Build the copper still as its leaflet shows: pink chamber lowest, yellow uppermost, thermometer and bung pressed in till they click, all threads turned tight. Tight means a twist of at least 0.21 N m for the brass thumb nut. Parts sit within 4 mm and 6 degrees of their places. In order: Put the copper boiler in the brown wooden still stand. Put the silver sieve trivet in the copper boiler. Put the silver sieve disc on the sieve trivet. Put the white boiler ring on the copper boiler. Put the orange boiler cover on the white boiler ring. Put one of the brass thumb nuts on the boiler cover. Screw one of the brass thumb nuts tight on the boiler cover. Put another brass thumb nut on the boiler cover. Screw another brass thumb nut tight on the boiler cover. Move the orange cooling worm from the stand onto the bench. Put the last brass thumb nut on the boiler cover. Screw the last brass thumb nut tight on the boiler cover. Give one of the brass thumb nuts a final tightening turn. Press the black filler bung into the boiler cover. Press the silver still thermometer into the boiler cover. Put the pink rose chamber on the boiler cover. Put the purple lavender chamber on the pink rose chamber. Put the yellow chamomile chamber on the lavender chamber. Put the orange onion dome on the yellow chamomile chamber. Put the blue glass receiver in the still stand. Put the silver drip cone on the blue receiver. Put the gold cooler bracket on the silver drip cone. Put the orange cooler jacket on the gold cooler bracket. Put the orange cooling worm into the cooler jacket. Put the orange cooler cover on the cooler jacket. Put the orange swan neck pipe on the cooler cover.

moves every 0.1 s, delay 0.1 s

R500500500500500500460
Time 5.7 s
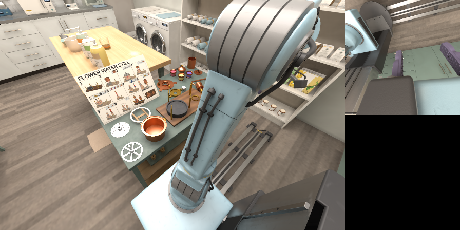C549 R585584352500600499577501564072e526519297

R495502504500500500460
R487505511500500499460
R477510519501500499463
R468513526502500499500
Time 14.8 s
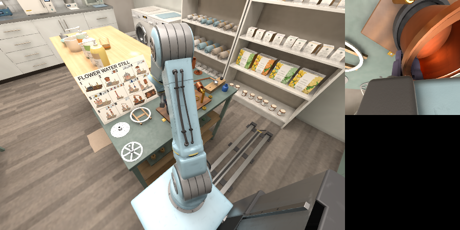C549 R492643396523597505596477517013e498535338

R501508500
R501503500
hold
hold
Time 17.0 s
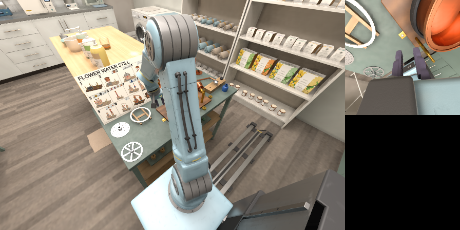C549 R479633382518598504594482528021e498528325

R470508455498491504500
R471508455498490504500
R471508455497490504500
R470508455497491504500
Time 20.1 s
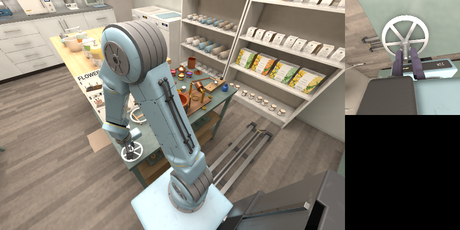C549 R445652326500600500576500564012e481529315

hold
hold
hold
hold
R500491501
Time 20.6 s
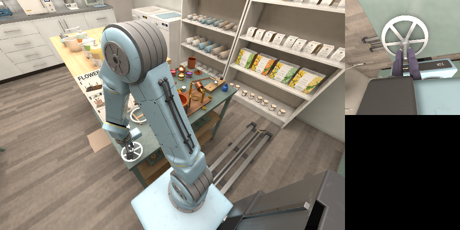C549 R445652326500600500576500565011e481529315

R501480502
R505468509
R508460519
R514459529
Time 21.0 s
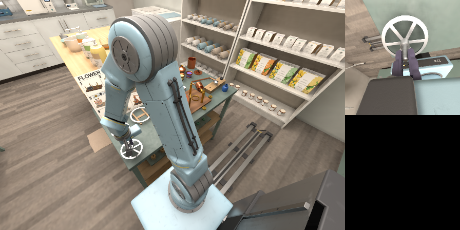C549 R446644328500600500576500564011e488525311

R518464536
R521471540
R524475542
R527478543501500500500
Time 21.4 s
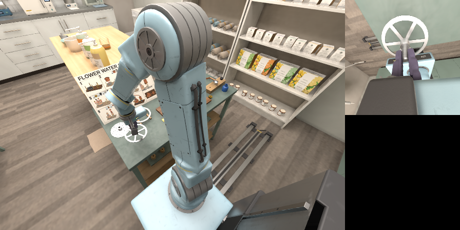C549 R454628343500600499576500564011e500521306

R529481542
R531483542
R533485541
R534487539
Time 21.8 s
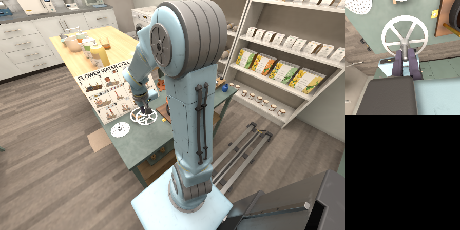C549 R466620362500600500576500564011e505521307

R536489538
R539490537
R541492536
R542495534
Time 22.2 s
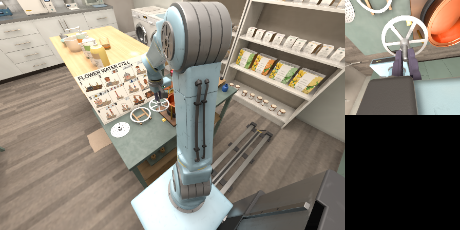C549 R483615379500600500576500565011e509522313

R543499531
R541508527
R536515523e514509522
R523518515
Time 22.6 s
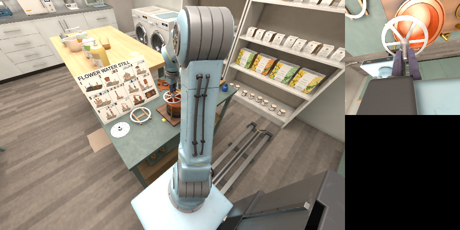C549 R501615392500600500576500565011e513525321

R510516506
R502510501
hold
hold
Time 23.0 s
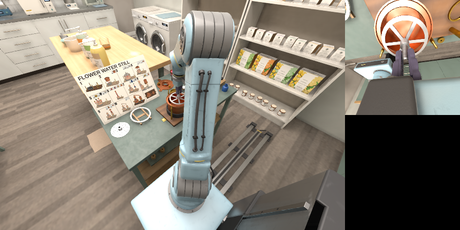C549 R508622396500600500576500564011e517528327

hold
hold
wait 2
R496505502
R493511505
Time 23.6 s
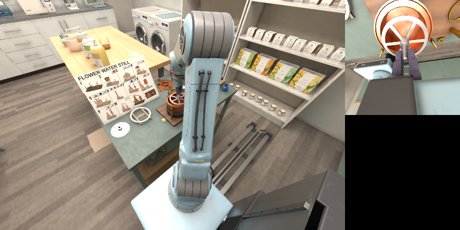C549 R508622396500600500576500564011e516528327

R495515504
R499515501
R500515500
R500516500
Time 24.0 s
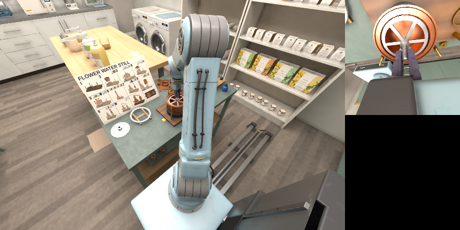C549 R506628398500600500576500565011e516530331

R500515500
R500515500
R500516500
R500516500
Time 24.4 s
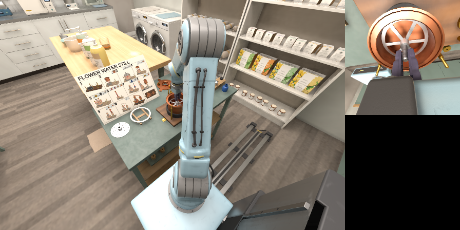C549 R506636398500600500576500564011e516532335

R500514500
R500511500
R500506499
hold
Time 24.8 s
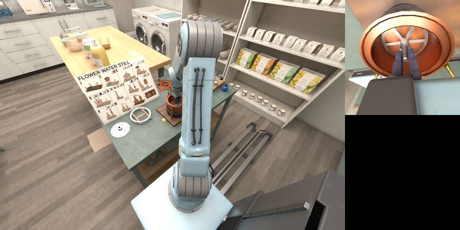C549 R506641398500600500576500565011e516534339

hold
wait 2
R500501500500500499511
hold
hold
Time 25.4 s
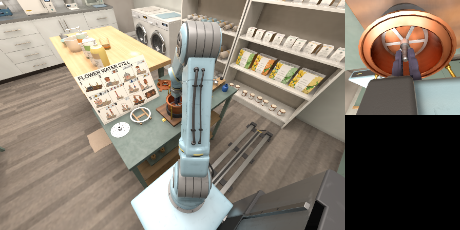C549 R506642398501600500576500564013e515534339

hold
R500496500
R499490499
R497483498500500500513
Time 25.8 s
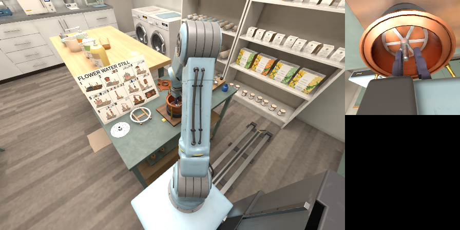C549 R506640397501600500576500564022e515534339

R495477498
R487477494
R473483489
R461491484
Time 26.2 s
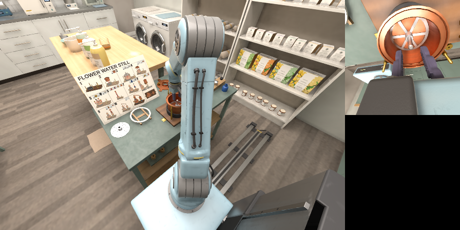C549 R501631395501600500576499564035e514530333

R455497481
R454502480
R454505481
R454506481
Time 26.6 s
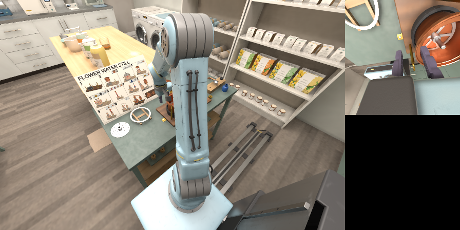C549 R482631387501600500576499564035e507528328

R453507481
R453508481
R454509481500500501500
R455510481
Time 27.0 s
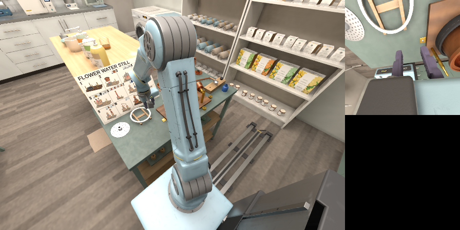C549 R461634379501600500576499564035e497529328

R455510481
R455511481
R455512481e476511505
R455514482
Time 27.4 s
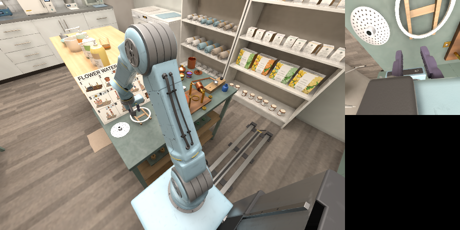C549 R441639370501600500576500564035e487533328

R456516482
R459518482
R464521484
R473521489
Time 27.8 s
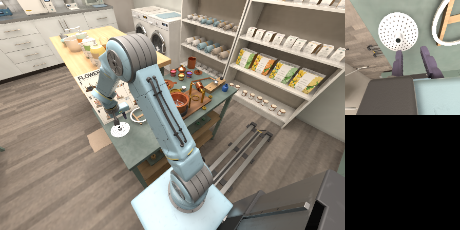C549 R422646363501600500576499564035e474539330

R484518494
R494512498
hold
R500501500
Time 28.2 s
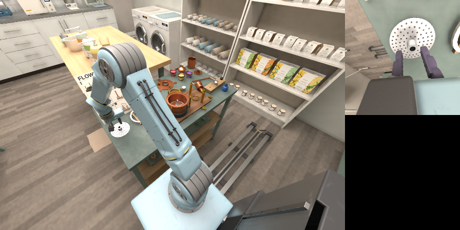C549 R416653360500600500577500564035e466544331

hold
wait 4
R505502499
R509505499
R507512500
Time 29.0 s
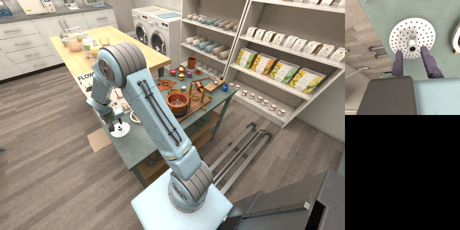C549 R417653360500600500576500564035e467544331

R503518500500499500500
R501517501
R502511501
R502506501
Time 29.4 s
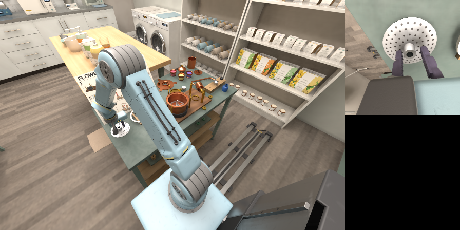C549 R419659360500600500576500565035e465546334

hold
hold
R500500500500500500465
hold
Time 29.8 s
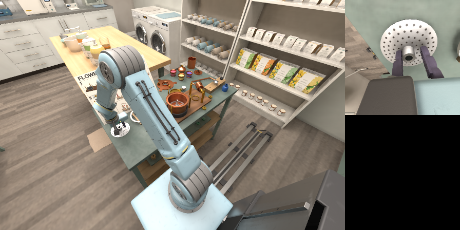C549 R419661360500600500576500565035e465547334

hold
hold
hold
hold
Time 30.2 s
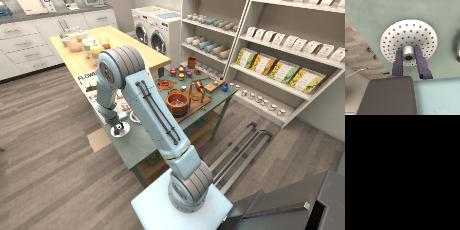C549 R419661360500600500576500565023e465547334

hold
hold
R500491500
R501481501
R507470503
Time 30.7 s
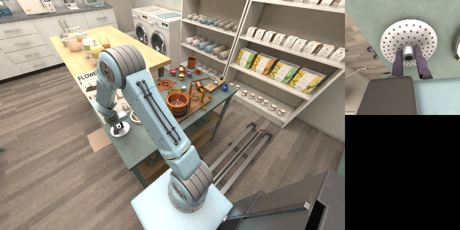C549 R420660360500600500576500565023e465546334

R515462506
R526462510
R535468514
R540476517
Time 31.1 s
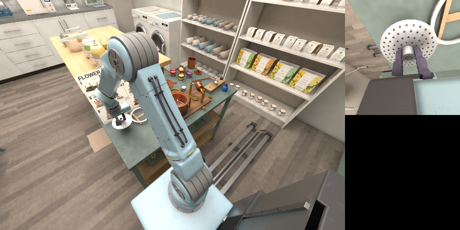C549 R428643364500600500576500565023e475538329

R544481518
R545484519
R545484519
R546484519
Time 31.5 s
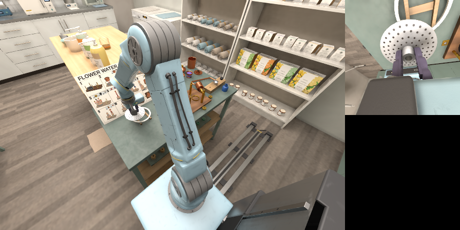C549 R447635372500600500576500565023e489531327

R546485518
R545484519
R545484519
R546484519
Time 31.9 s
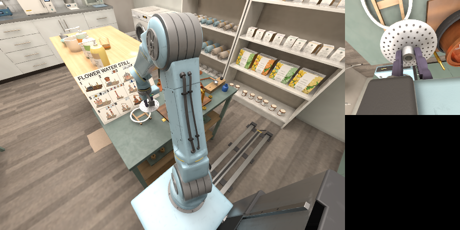C549 R467628380500600500576500565023e500528325

R545484519
R545484519
R545486518
R545491518
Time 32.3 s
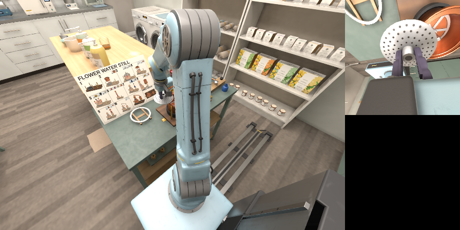C549 R485622387500600500576500565023e508526323

R542498518
R533512514
R523523509e511508518
R511524505
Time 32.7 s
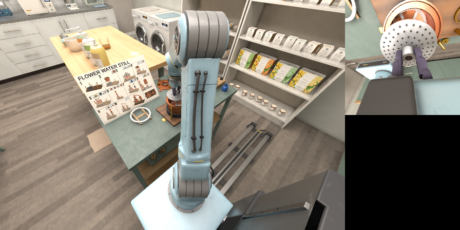C549 R504623395500600500576500565023e514527326

R504518502
R500509500
hold
hold
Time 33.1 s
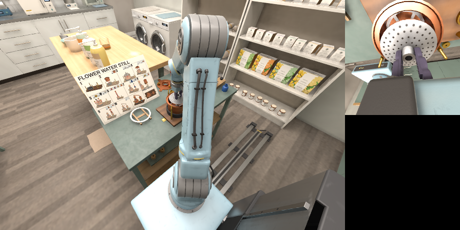C549 R506630396500600500576500565023e516530331

hold
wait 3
R498506501
R497512503
R498514502
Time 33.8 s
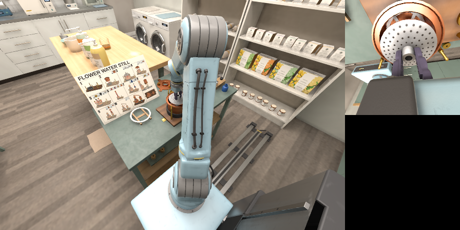C549 R505632396500600500576500565023e515530332

R500513501
R500513500
R500513500
R500513499
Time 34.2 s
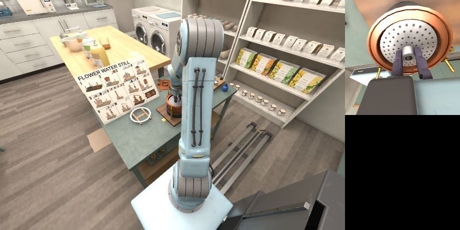C549 R505638397500600500576500565023e515532336

R500513500
R500512500
R500511500
hold
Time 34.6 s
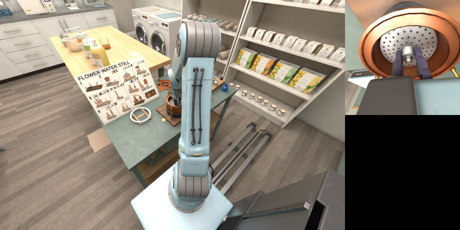C549 R505644396500600500576500565023e515534339

R500502500
hold
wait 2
R500501500500500500511
hold
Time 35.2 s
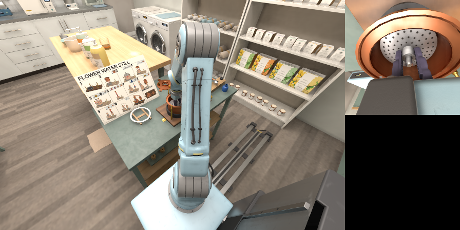C549 R505645397500600500576500565023e515535340

hold
hold
R500496499
R499489499
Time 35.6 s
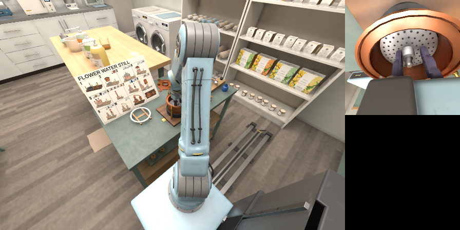C549 R505645397500600500576500565034e515535340

R496479498500500500485
R493471498
R483470496
R468476492
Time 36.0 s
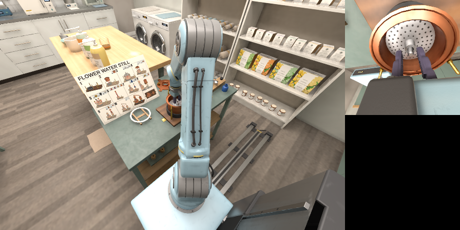C549 R503637396500600500576500565022e514532335

R457486489
R452495489
R450502489
R450506488
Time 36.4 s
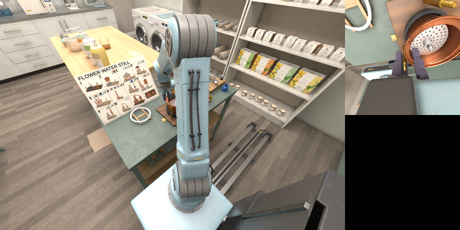C549 R486630392500600500576500565019e507529330

R451508488
R451510488
R451512488
R452515488
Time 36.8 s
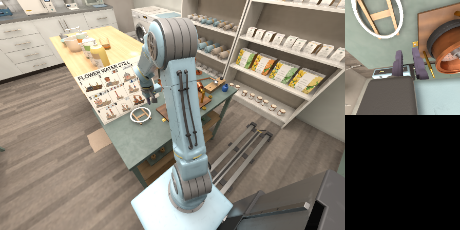C549 R464633387500600500576500565019e497531331

R453518489
R455521489500501500500
R459526490
R466532492
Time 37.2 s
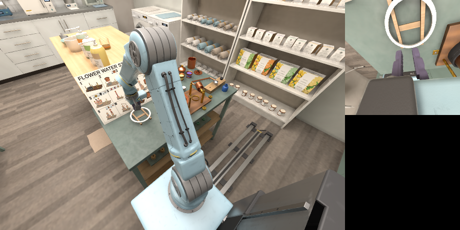C549 R443641382501600500576500565019e485537335

R478530495
R490523498
R497514499
R499506500
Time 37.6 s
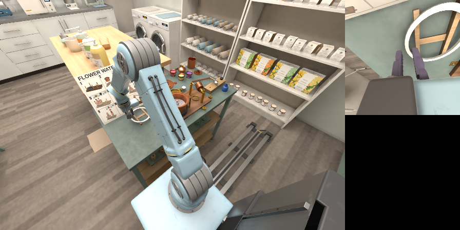C549 R433653379501600500577500564019e475544339

hold
hold
hold
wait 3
R505503498
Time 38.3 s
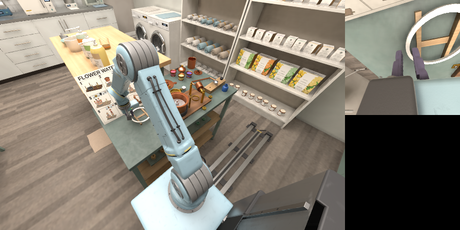C549 R433655379501600500576500564019e475545340

R508507496
R507510498500500501500
R504511501
R502507501
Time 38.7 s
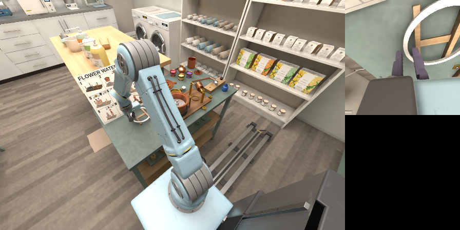C549 R435657378500600500576500564019e475545341

hold
R500500500
R500500500500500500481
hold
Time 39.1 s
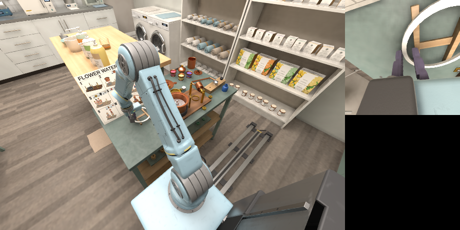C549 R436659378500600500576500564019e475546341

R500500500
hold
hold
hold
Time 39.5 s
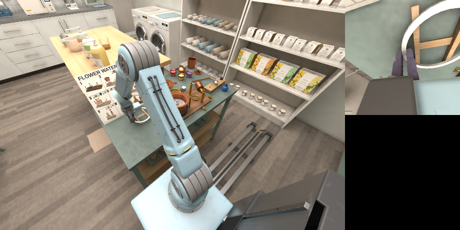C549 R436659378500600500576500564008e475546342

hold
hold
R500492500
R501481500
R507468501
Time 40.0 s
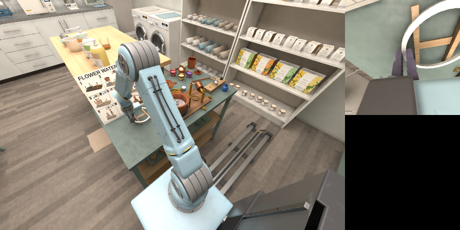C549 R436658378500600500576500564008e476545341

R513460502
R522458503
R531461504
R538466506
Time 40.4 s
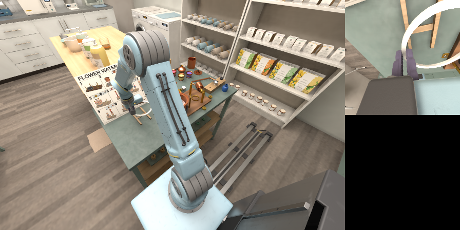C549 R441642379500600500576500564008e484537334

R542471506
R545476506
R547479506
R548482507
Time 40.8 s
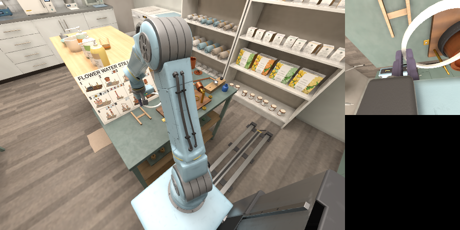C549 R457630381499600500576500564008e496529327

R550485507
R551491507
R549497507
R541507506
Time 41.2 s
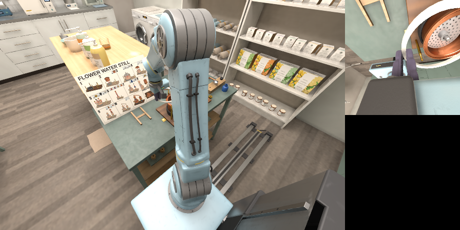C549 R481622385499600500576501564008e506525321

R533516505500500499500
R519519503
R507517501
R502510500e504503507
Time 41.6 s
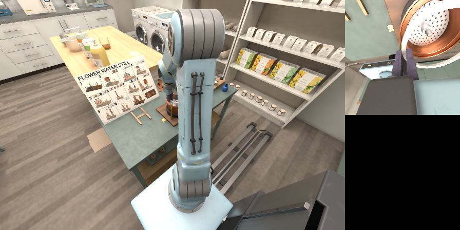C549 R495627387500600499576501565008e510526324

hold
R500500500
hold
hold
